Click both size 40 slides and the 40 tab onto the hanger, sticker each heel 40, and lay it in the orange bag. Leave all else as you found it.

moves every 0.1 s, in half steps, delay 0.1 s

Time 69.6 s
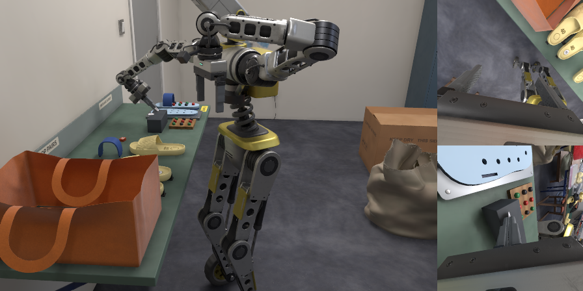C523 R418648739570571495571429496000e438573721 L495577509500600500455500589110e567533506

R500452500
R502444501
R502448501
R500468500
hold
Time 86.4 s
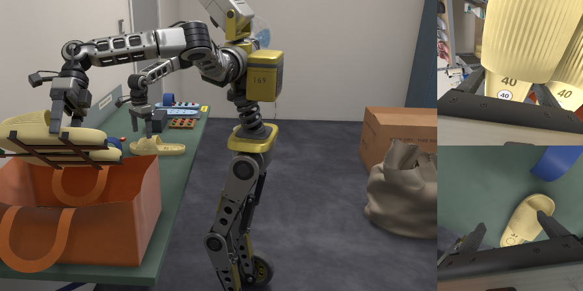C523 R422644627502600497436503577104e461576688 L415581452498575433501567575093e485533507

L498526501e496502500
L498556501
L498578501
L497586504500500500500
L497590508
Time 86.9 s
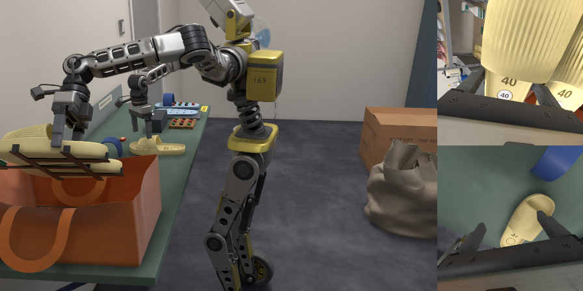C523 R422644627502600497436503577104e461576688 L414594452498574433501567574093e483537505

L500588513
L502574528
L503558543
L503548552
L504546556
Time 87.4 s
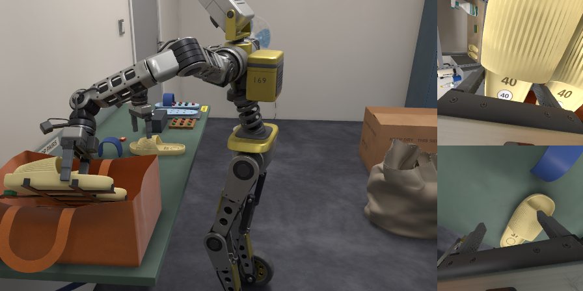C523 R422644627502600497436503577104e461576688 L414614459498574433501567574093e480544504

L504548554502502499500
L502552550506502499500
L501566535520500499500
L501578520535500499500
L500582509541500498500
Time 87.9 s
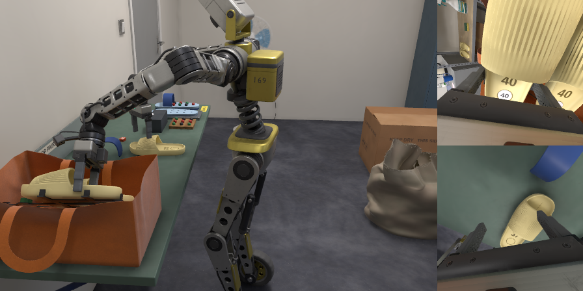C523 R422644627502600497436503577104e461576688 L415631471499580440502560580093e478551503

L500580509539500499500
L502576508539500499500
L500570509538500500500
L499560507533500500500
L499552507528500498500
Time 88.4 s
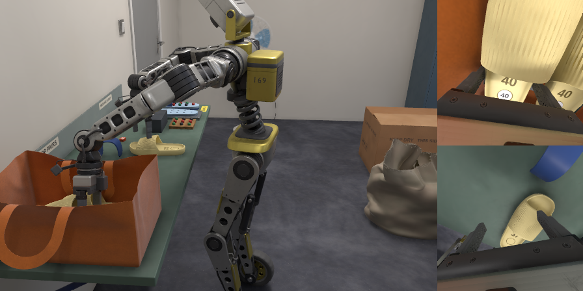C523 R422644627502600497436503577104e461576688 L415652473501596473503527596093e475564502

L501548506526500499500
L501546506524500499500
L501542506522500500500
L499538507520500499500
L502524504513500498500
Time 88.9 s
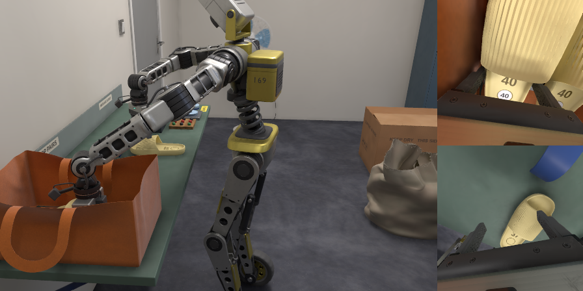C523 R422644627502600497436503577104e461576688 L415665475502600497503503600093e472577504

hold
hold
hold
hold
hold
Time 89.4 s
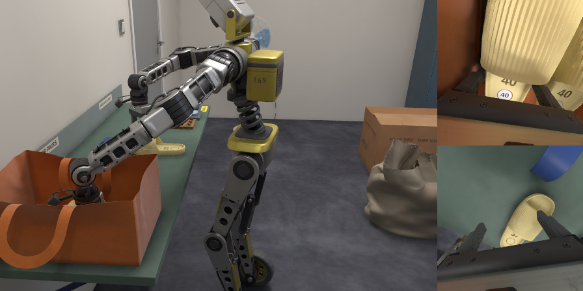C523 R422644627502600497436503577104e461576688 L415666475502600500503500600093e471578505

hold
hold
hold
hold
hold
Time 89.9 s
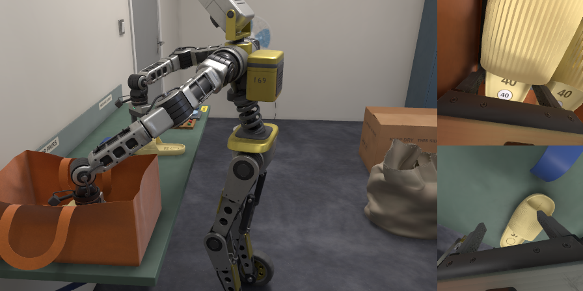C523 R422644627502600497436503577104e461576688 L415666475502600500503500600093e471578505

hold
hold
hold
hold
hold
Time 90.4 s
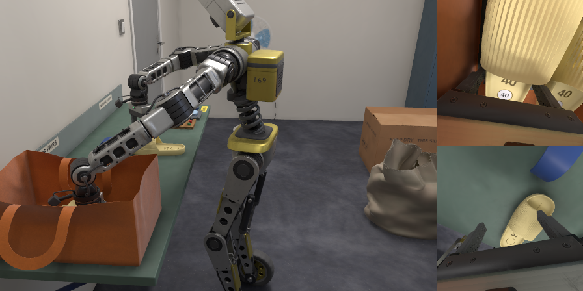C523 R422644627502600497436503577104e461576688 L415666475502600500503500600093e471578505

L500502500499500498510
hold
hold
hold
L500496500
